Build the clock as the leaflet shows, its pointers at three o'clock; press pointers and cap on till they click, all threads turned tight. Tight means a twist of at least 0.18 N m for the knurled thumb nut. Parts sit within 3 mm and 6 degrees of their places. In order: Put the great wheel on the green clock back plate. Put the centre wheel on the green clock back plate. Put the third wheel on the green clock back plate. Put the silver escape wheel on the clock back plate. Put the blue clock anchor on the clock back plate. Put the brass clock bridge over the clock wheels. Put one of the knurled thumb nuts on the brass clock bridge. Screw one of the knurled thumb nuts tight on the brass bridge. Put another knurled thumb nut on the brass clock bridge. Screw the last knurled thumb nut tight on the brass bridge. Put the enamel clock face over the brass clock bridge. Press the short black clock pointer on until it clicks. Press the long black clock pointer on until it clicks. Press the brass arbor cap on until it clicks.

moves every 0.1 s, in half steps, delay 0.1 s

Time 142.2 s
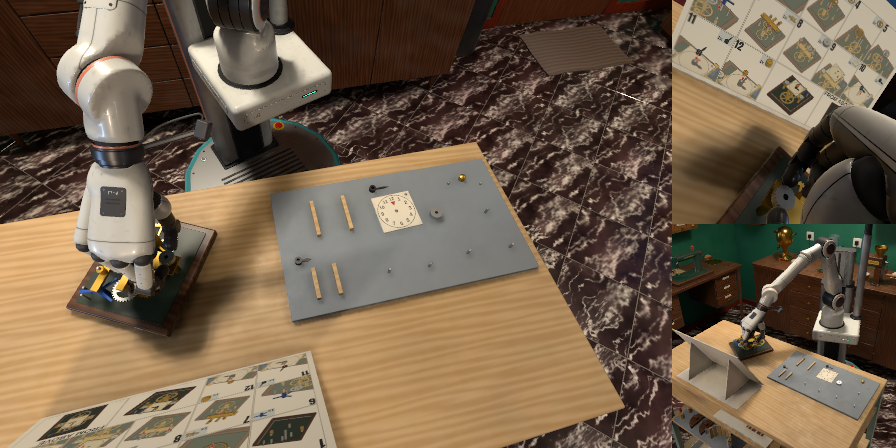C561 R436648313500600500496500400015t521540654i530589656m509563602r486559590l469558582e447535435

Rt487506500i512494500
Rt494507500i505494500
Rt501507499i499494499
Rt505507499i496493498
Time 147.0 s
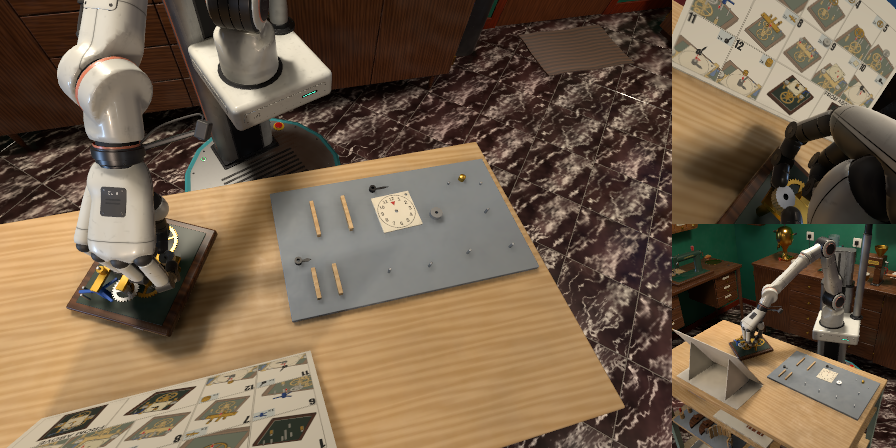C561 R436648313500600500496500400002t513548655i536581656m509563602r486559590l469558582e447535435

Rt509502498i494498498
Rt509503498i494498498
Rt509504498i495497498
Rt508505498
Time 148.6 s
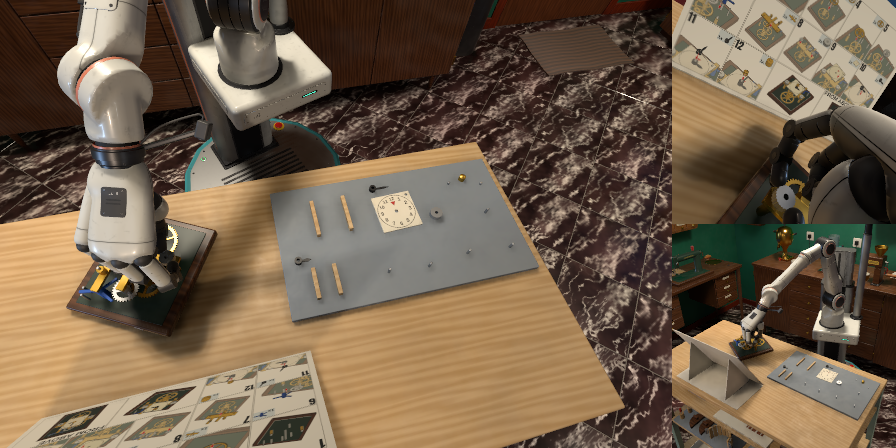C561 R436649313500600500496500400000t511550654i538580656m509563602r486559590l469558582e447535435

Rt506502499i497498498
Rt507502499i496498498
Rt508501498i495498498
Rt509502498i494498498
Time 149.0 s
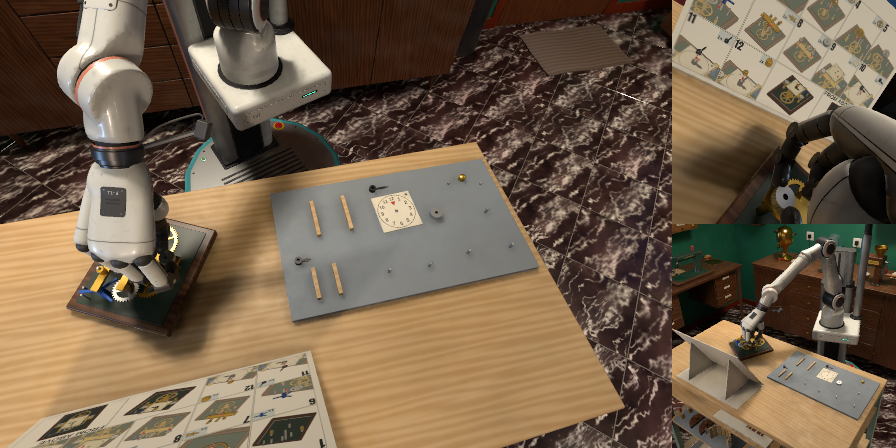C561 R436648313500600500496500400003t514548655i535582656m509563602r486559590l469558582e447535435

Rt509502498i493498498
Rt509504498i494497498
Rt508505498
Rt507505498
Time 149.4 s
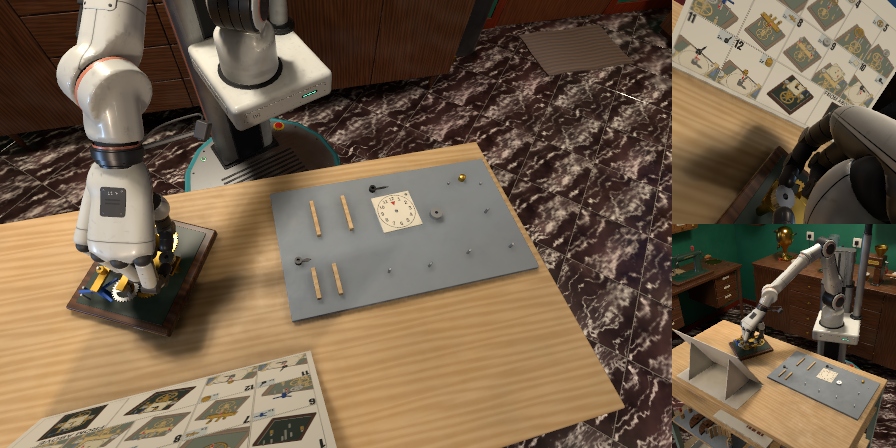C561 R436649313500600500496500400009t523544655i526585656m509563602r486559590l469558582e447535435

Rt504499500i499502500
Rt503496500i499505500
Rt499496500
Rt493498500i506502500
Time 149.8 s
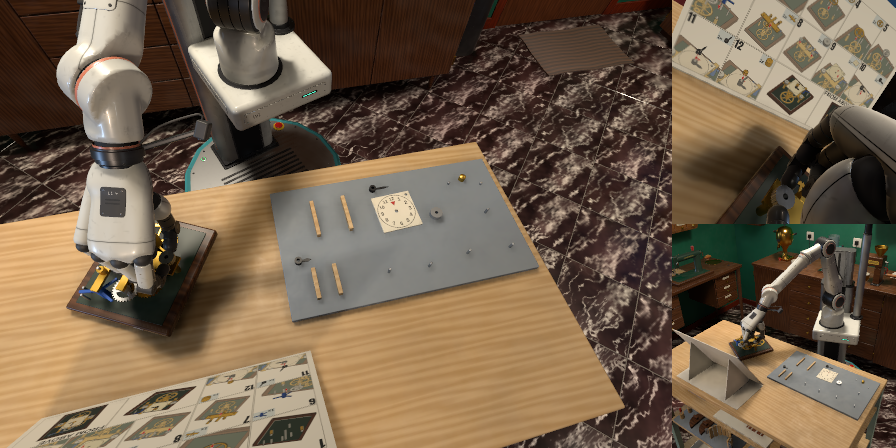C561 R436649313500600500496500400013t527541655i525588656m509563602r486559590l469558582e447535435

Rt487502500i512498500
Rt485506500i514495500
Rt490507499i509494499
Rt497506499i502494499
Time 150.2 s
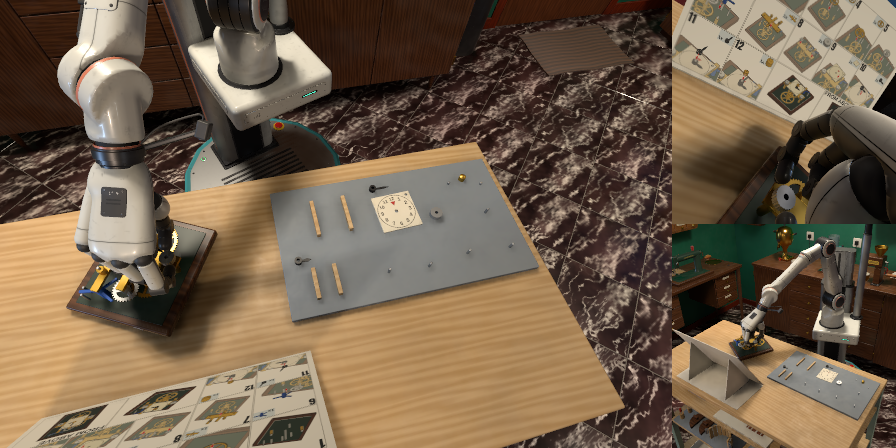C561 R436649313499600500496500400009t511544655i539586657m509563602r486559590l469558582e447535435

Rt502506499i497493498
Rt505507499i496493498
Rt505504500i497496499
Ri497497499
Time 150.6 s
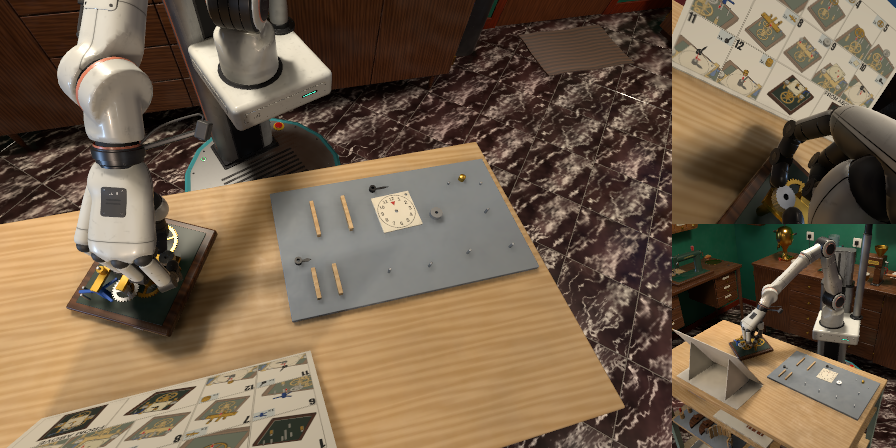C561 R436649313499600500496500400000t511550654i539580655m509563602r486559590l469558582e447535435

Rt506502499i496498499
Rt507502498i494498498
Rt509501498i494499498
Rt510502498i494498498
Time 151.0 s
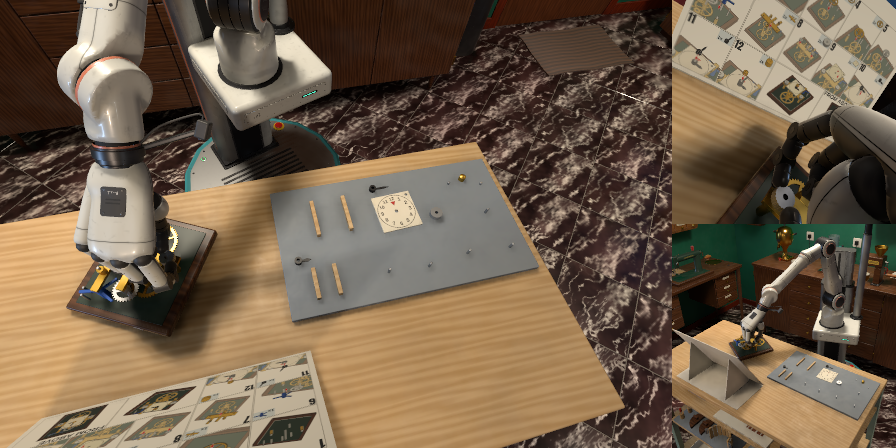C561 R436648313500600500496500400005t516546655i533583656m509563602r486559590l469558582e447535435

Rt510503498i494497498
Rt508504498i495497498
Rt506505498
Rt504500500i499501500
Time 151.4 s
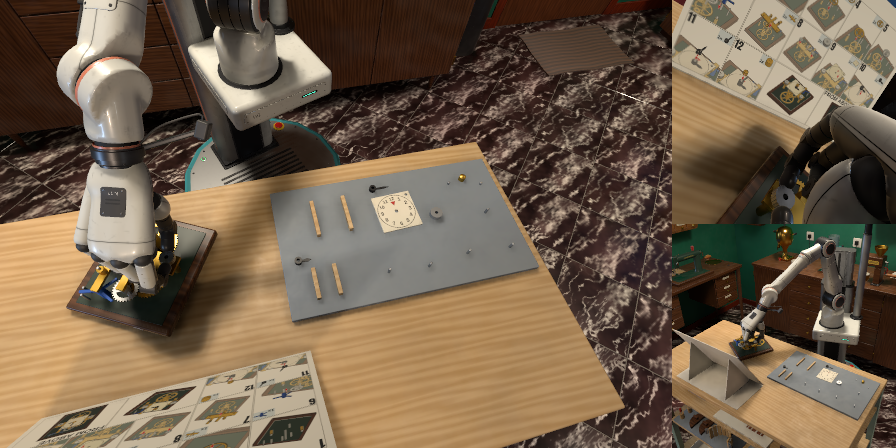C561 R436649313500600500496500400009t523544654i526585656m509563602r486559590l469558582e447535435

Rt502497500i499504500
Rt501496500i499504500
Rt496497500i503503500
Rt489500500i509500500
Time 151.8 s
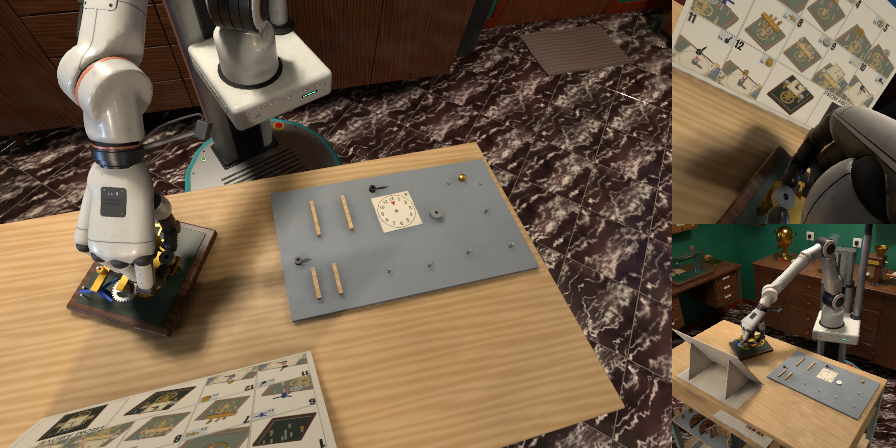C561 R436649313500600500496500400015t525540655i526589656m509563602r486559590l469558582e447535435

Rt485504500i514496500
Rt487506500i512494500
Rt494507500i505494500
Rt501507499i499494499
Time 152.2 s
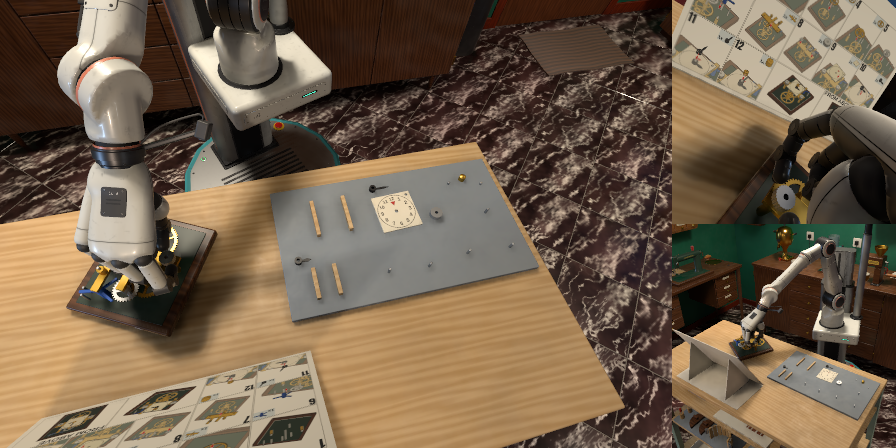C561 R436649313499600500496500400006t509546655i541583656m509563602r486559590l469558582e447535435

Rt505507499i496493498
Rt505505499i496495498
Rt505503499
Rt505502499i496497499
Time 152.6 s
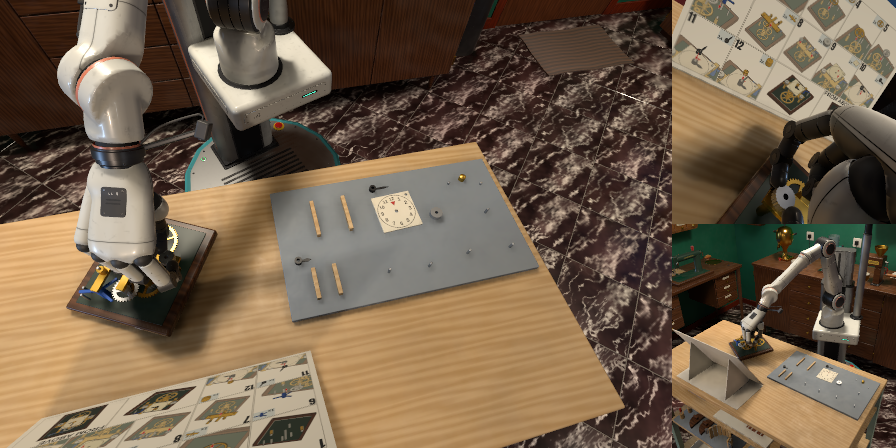C561 R436649313500600500496500400000t511550655i538580656m509563602r486559590l469558582e447535435

Rt506502499i495498499
Rt508502499i494498498
Rt509502498i494498497
Rt510503498i494498498
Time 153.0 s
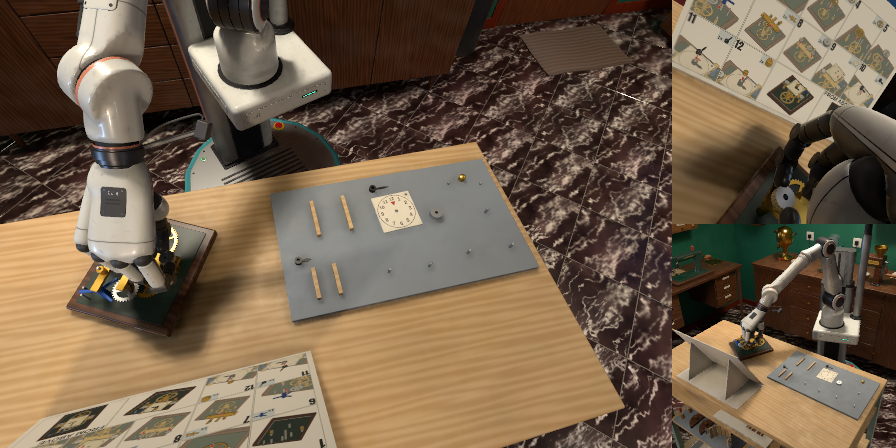C561 R436648313499600500496500400006t517546655i531583656m509563602r486559590l469558582e447535435

Rt510504498i495497498
Rt508505498
Rt505500500i498500500
Rt503498500i499503500
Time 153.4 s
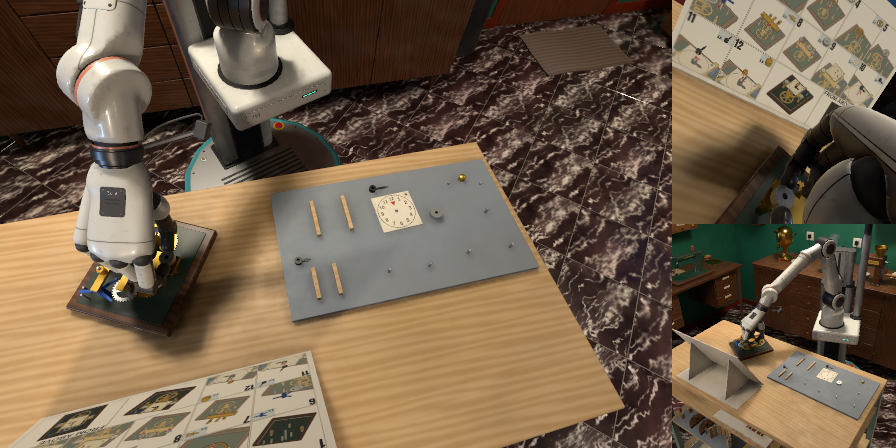C561 R435649313500600500496500400009t524544655i526585656m509563602r486559590l469558582e447535435

Rt502496499i499504499
Rt499497499i501503499
Rt492499500i507501500
Rt486503500i512497500
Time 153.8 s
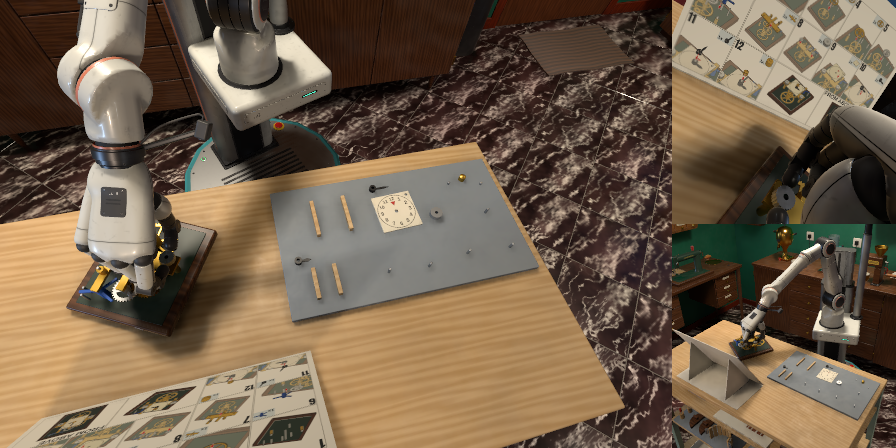C561 R436649313500600500496500400015t525540654i526589656m509563602r486559590l469558582e447535435

Rt485506500i513494500
Rt491507500i508494500
Rt499507499i502494499
Rt504507499i497494499
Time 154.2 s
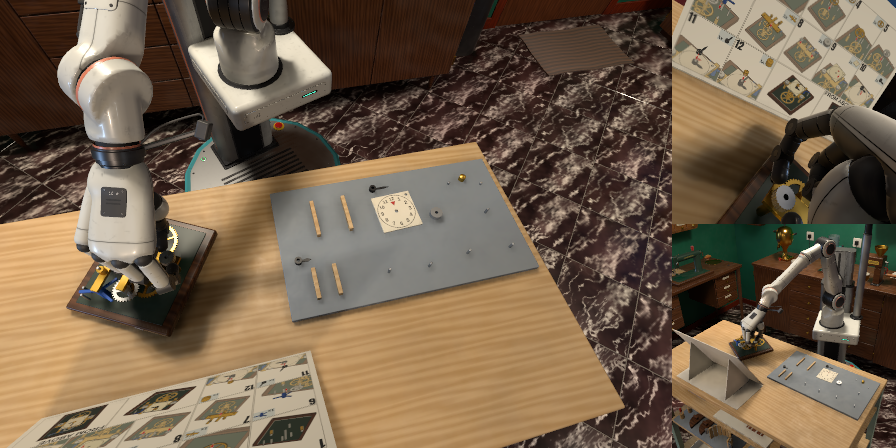C561 R436649313499600500496500400005t508547655i541583656m509563602r486559590l469558582e447535435

Rt505506499i496494499
Rt505504500i496496499
Rt505503499i496497498
Rt506502499i495498498
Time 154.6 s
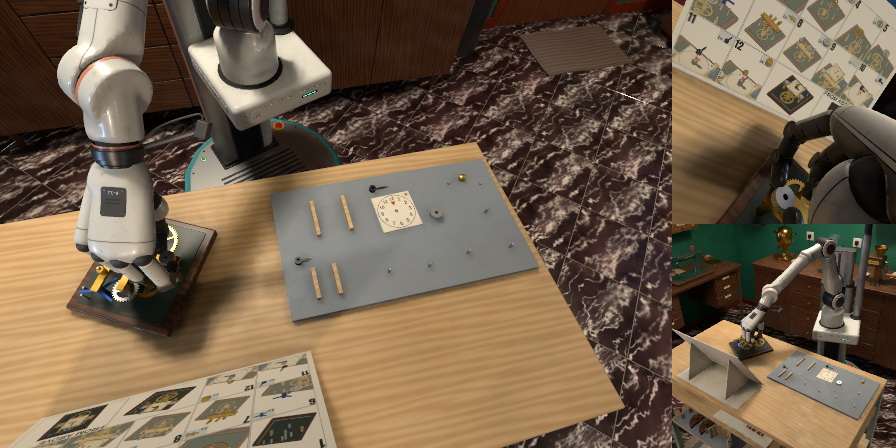C561 R436648313500600500496500400001t511549655i537581656m509563602r486559590l469558582e447535435

Rt508502498i495498498
Rt509502498i494498498
Rt510503498i494497498
Rt510504498i494497498
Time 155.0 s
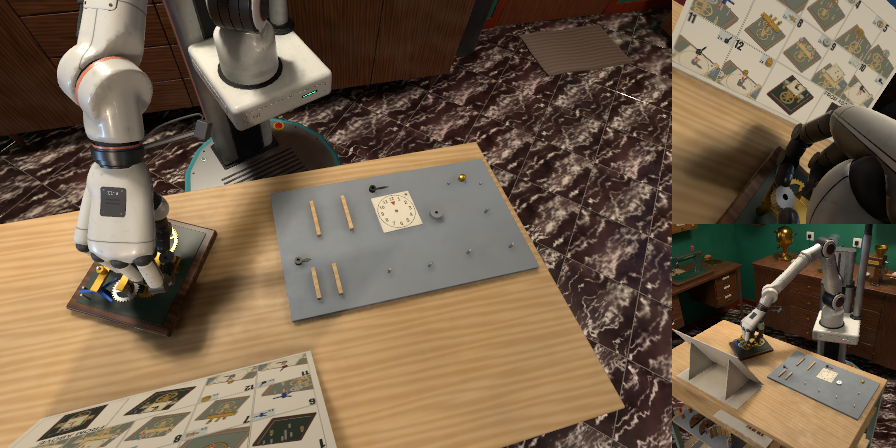C561 R436648313499600500496500400007t517545655i531584657m509563602r486559590l469558582e447535435

Rt509505498i496496498
Rt507505498
Rt503499500i499501500
Rt502496500i499504500
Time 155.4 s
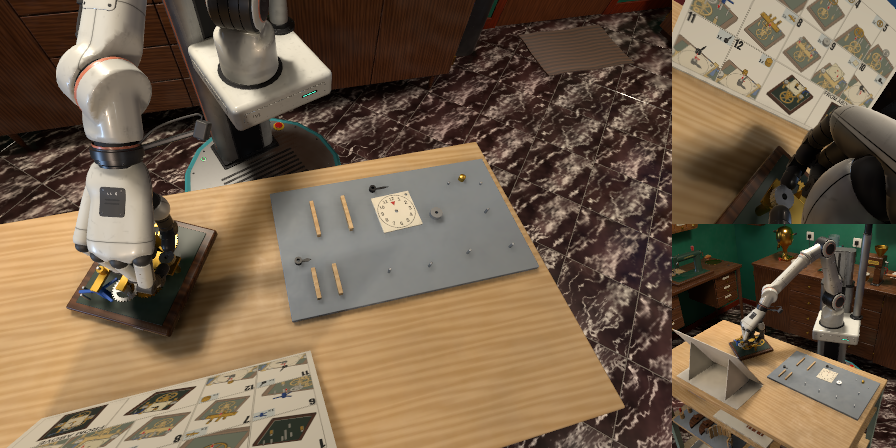C561 R435649313500600500497500400009t525544655i525585657m509563602r486559590l469558582e447535435

Rt500496499i499504499
Rt495498499i505503499
Rt488501500i511499500
Rt485505500i514495500
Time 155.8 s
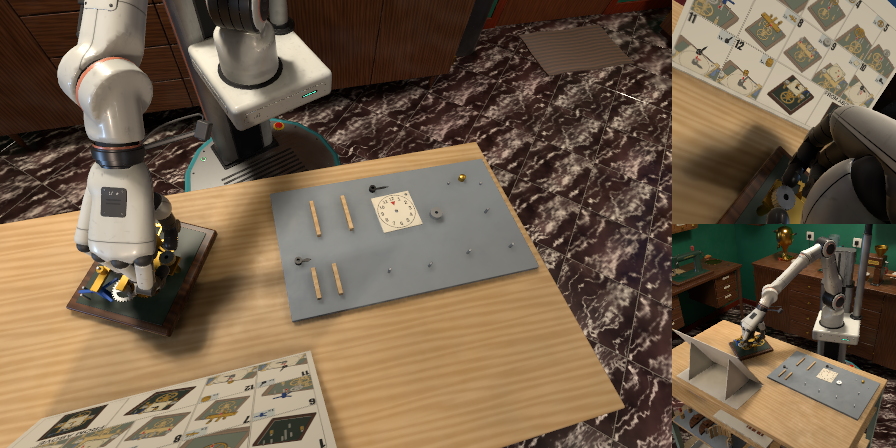C561 R436649313500600500496500400015t522540654i528589656m509563602r486559590l469558582e447535435

Rt488506500i510494500
Rt496506500i504494500
Rt502507499i498494499
Rt505507499i496493498
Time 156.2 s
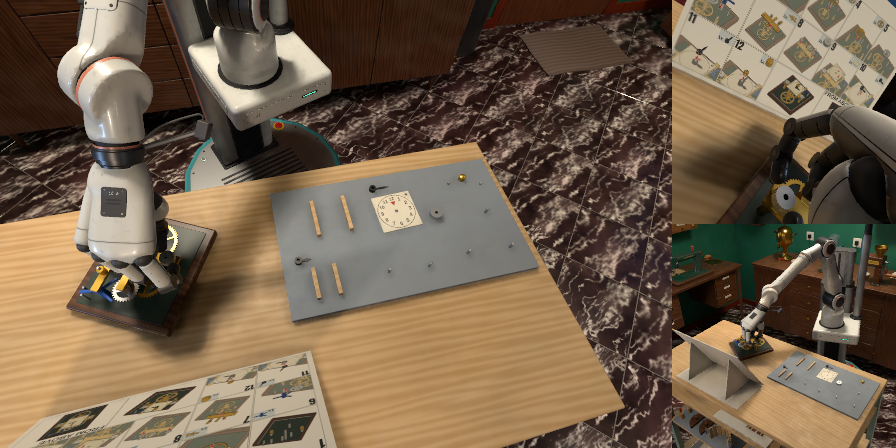C561 R436649313499600500496500400002t510548654i540581656m509563602r486559590l469558582e447535435

Rt505505499i496495498
hold
Rt506503499i496498499
Rt507502498i495498498
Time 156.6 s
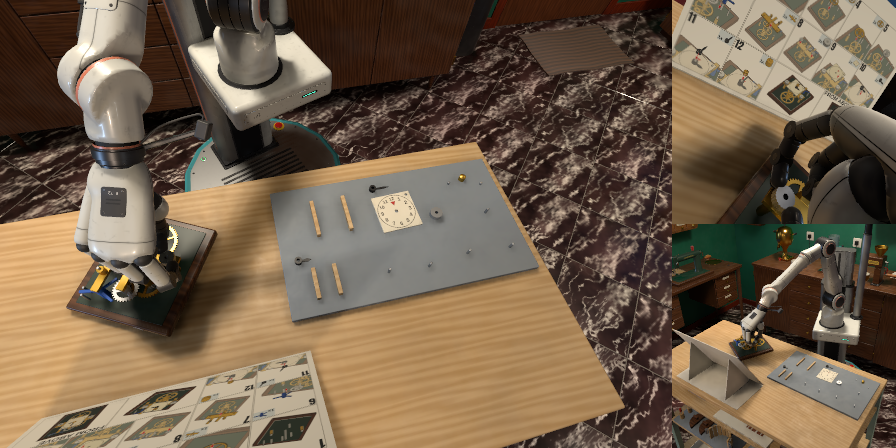C561 R436649313499600500496500400002t512549655i537581656m509563602r486559590l469558582e447535435

Rt509502498i494498498
Rt509502498i493498498
Rt509503498i494497498
Rt508504498i495497498
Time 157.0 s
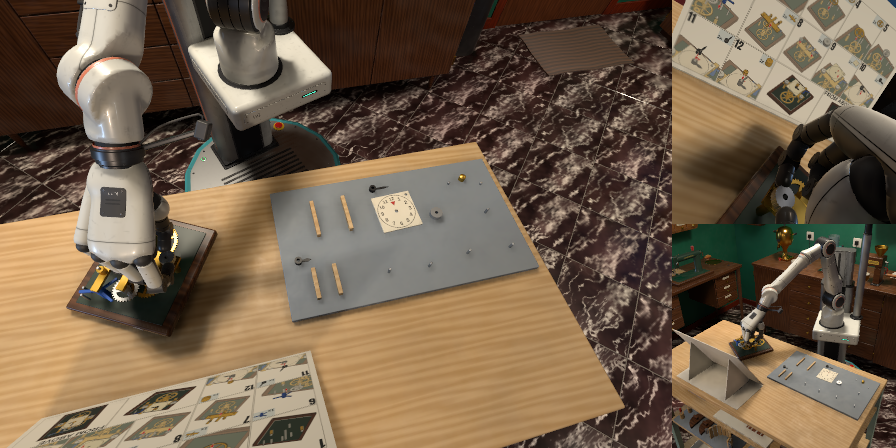C561 R436649313500600500496500400007t519545655i530584657m509563602r486559590l469558582e447535435

Rt507505498
Rt504500500i498501500
Rt503497500i499504500
Rt501496500i499505500
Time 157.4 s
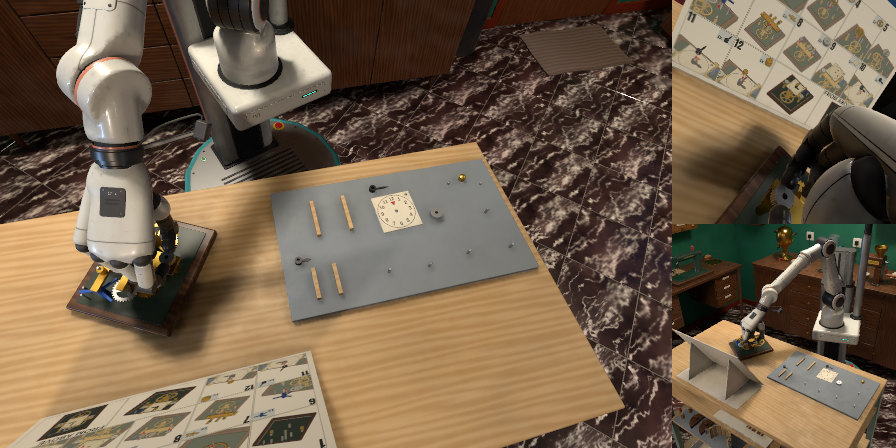C561 R436649313500600500496500400010t526543655i525586656m509563602r486559590l469558582e447535435

Rt497497500i502503500
Rt490499500i508500500
Rt486503500i513496500
Rt486506499i513494499
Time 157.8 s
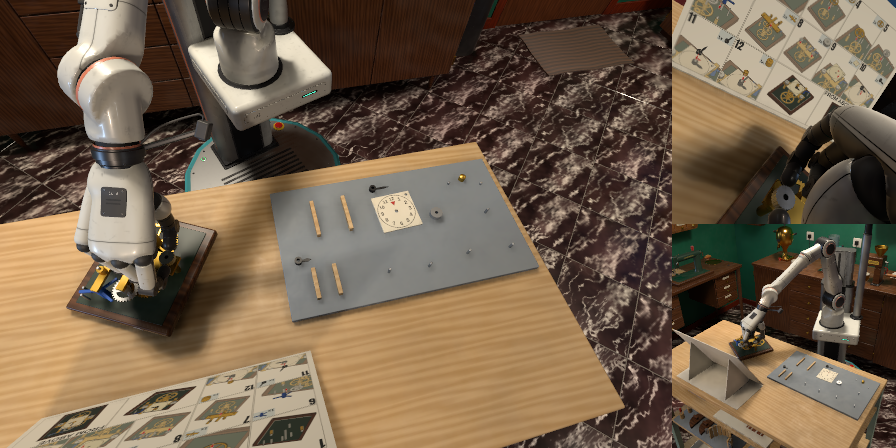C561 R436649313500600500496500400013t516541655i534588657m509563602r486559590l469558582e447535435

Rt493506499i507494499
Rt499507499i500494499
Rt504507500i496494499
Rt505507500i496494499
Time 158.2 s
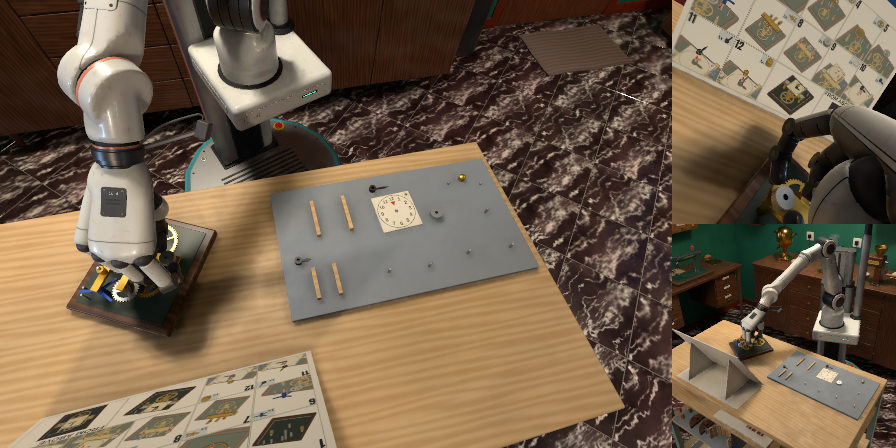C561 R436649313500600500496500400000t510550654i539580655m509563602r486559590l469558582e447535435

Rt505503500i497497499
Rt505502499i496498499
Rt506501498i495498498
Rt508501498i495498498
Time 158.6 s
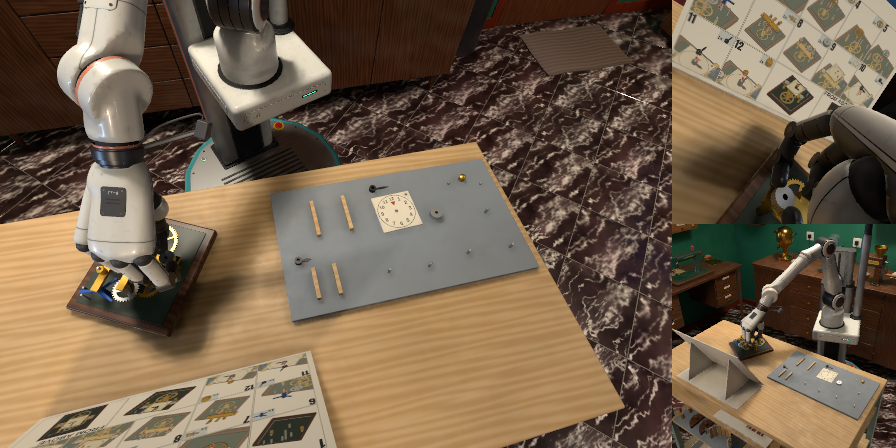C561 R436648313500600500496500400003t513548655i536581656m509563602r486559590l469558582e447535435

Rt509502498i494498498
Rt509503498i494498498
Rt509504498i494497498
Rt508504498
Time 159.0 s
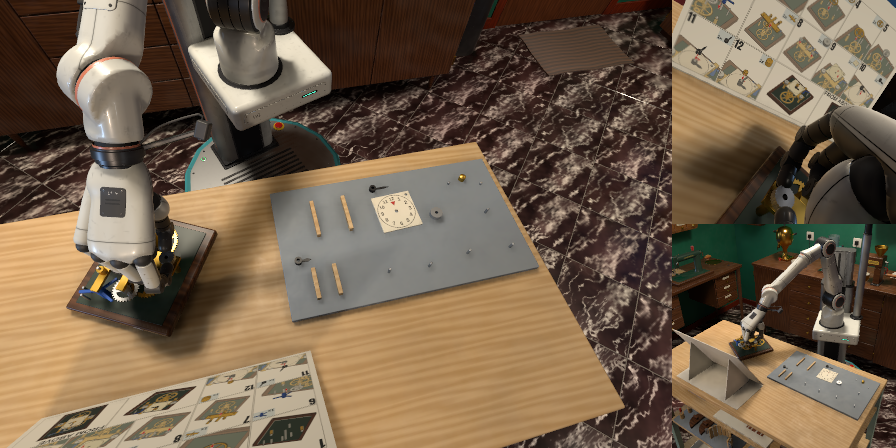C561 R436649313500600500496500400007t520545655i529584656m509563602r486559590l469558582e447535435

hold
Rt503498500i499503500
Rt502496500i499505500
Rt499496500i500505500
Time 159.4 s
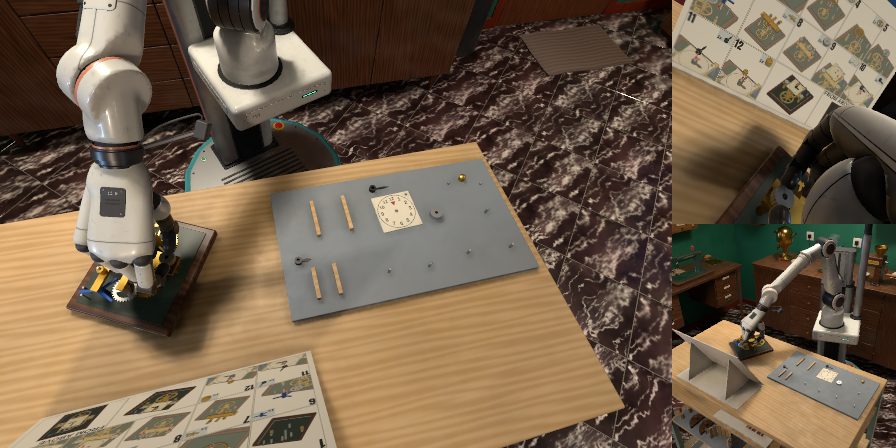C561 R436649313500600500496500400011t526542654i525587656m509563602r486559590l469558582e447535435

Rt493498500i505502500
Rt487502500i512498500
Rt485505500i514495500
Rt490506500i509494500
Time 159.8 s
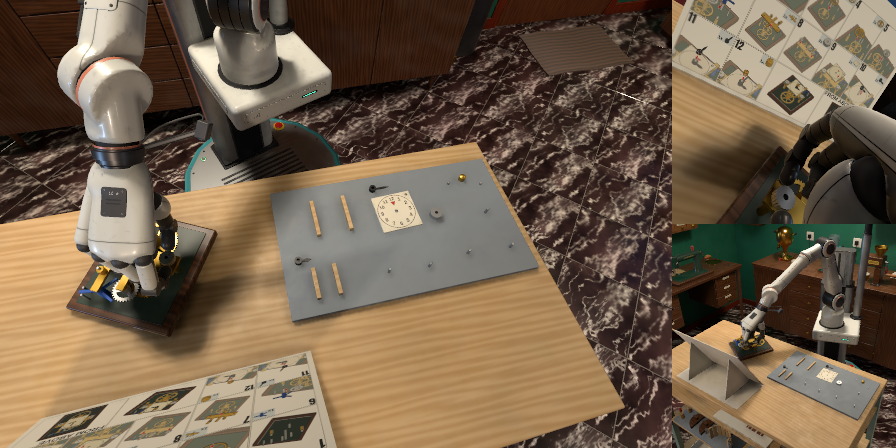C561 R436649313499600500496500400011t513543655i537587656m509563602r486559590l469558582e447535435

Rt497506499i502494499
Rt503507499i498493498
Rt505507499i496493498
Rt505504500
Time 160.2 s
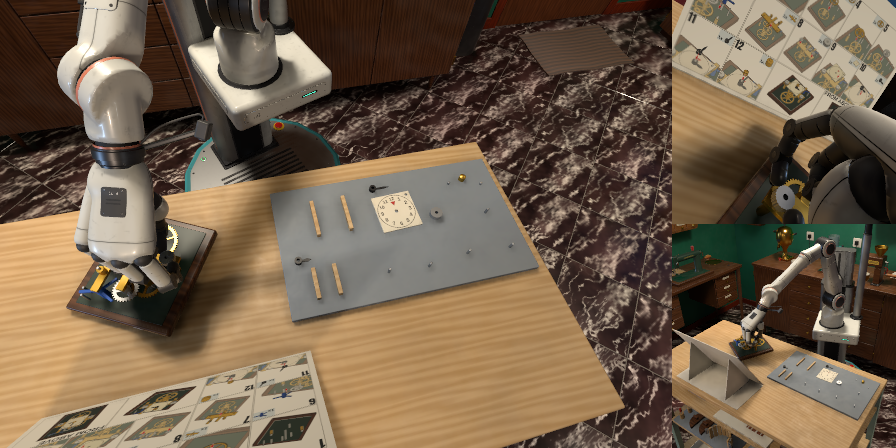C561 R436649313499600500496500400000t511549654i539580655m509563602r486559590l469558582e447535435

Rt505503499i497497499
Rt506502499i496498499
Rt507501498i494499498
Rt509501499i494499498
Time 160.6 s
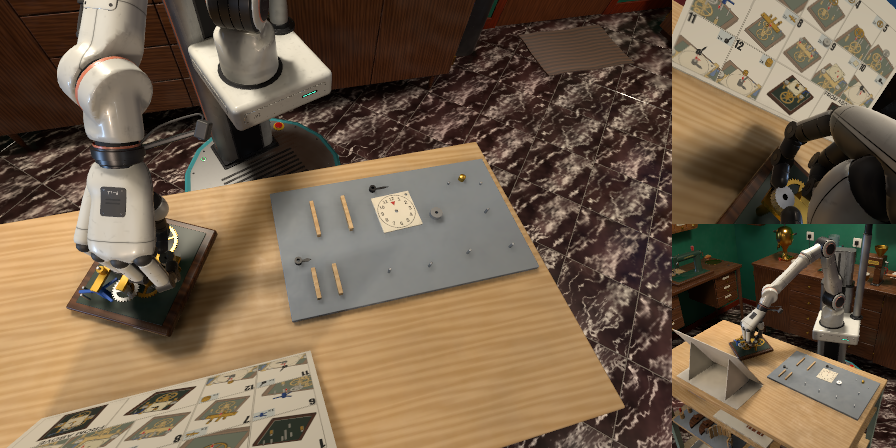C561 R436648313500600500496500400002t513548655i536581656m509563602r486559590l469558582e447535435

Rt509502498i494498498
Rt509503498i494497498
Rt508504498i495497498
R501500501t507505498
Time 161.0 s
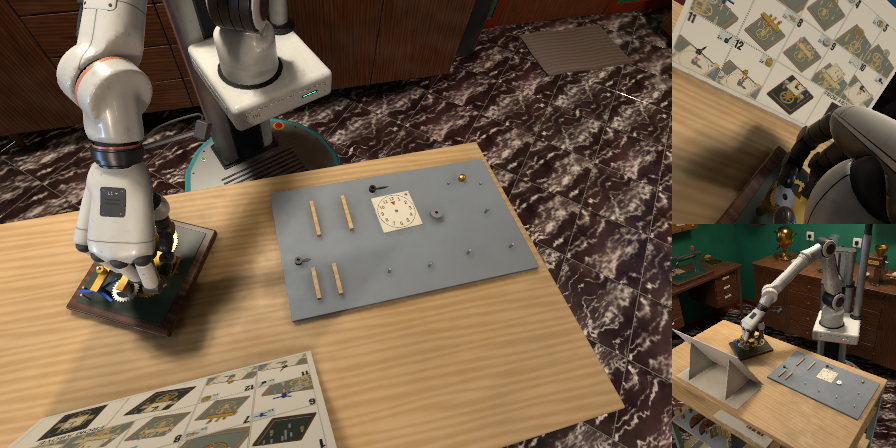C561 R436649313500600500496500400008t521544654i527584656m509563602r486559590l469558582e447535435

Rt504500500i499501500
Rt502496500i499504500
Rt501496500i499505500
Rt496497500i503503500
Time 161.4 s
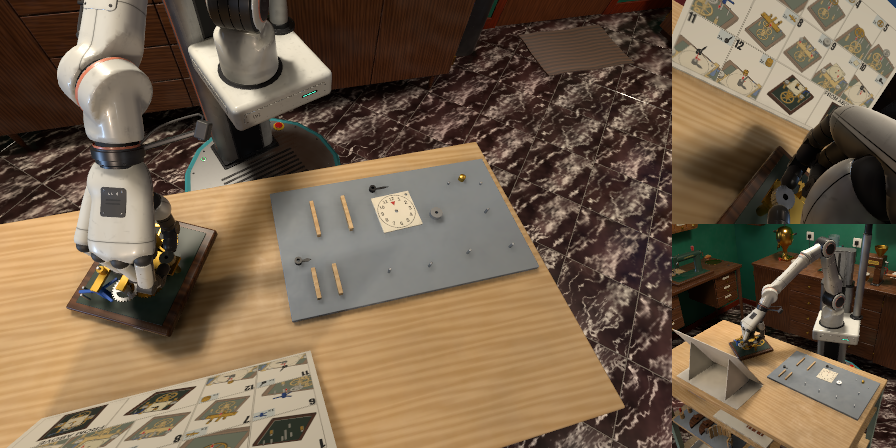C561 R436649313500600500496500400012t526542654i525587656m509563602r486559590l469558582e447535435

Rt489501500i509500500
Rt485504500i514496500
Rt487506500i512494500
Rt494506500i505494500
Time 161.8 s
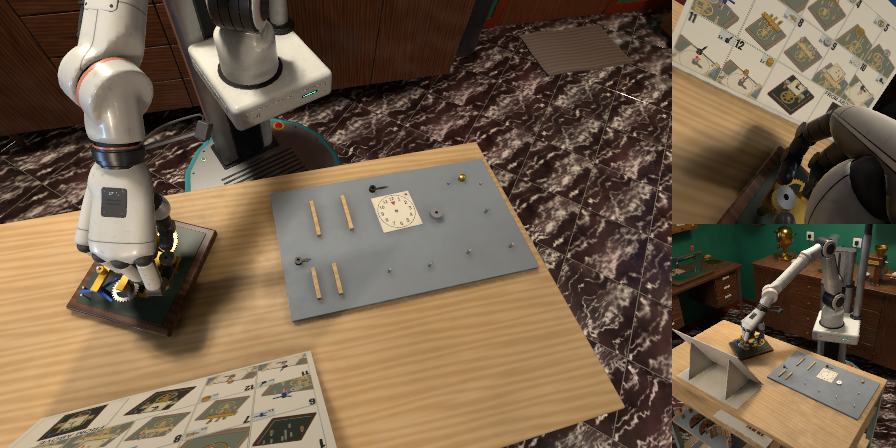C561 R436649313499600500496500400009t510544655i539585656m509563602r486559590l469558582e447535435

Rt501507499i499494499
Rt505507499i496493498
Rt505505499i496495498
Rt505503499
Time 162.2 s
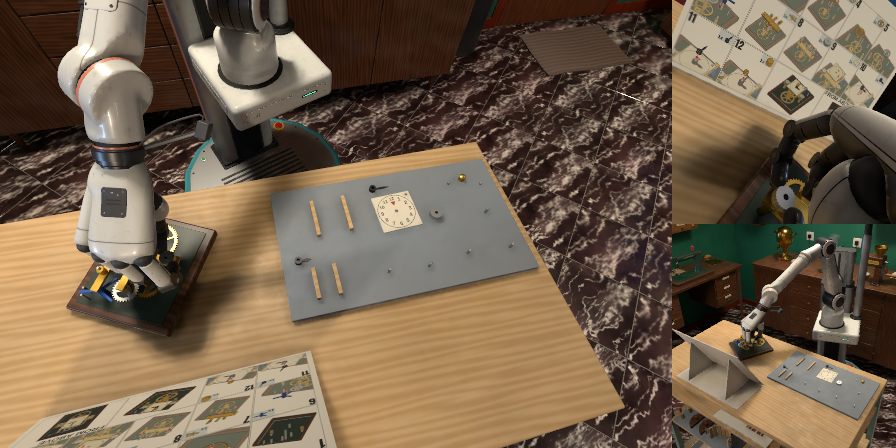C561 R436649313499600500496500400000t511550654i538580656m509563602r486559590l469558582e447535435

Rt505502499i496498499
Rt507502499i496498499
Rt508502499i495499499
Rt509502498i494498498
